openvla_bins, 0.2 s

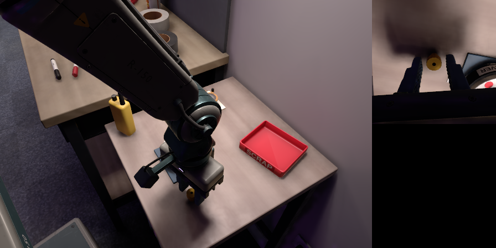R 11 135 532, 3 69 73, -71 -50 50, 34. Base. Camera 511, -2 -69 -73

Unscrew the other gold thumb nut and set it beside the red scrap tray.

128 120 120 128 129 129 80 128 128 128
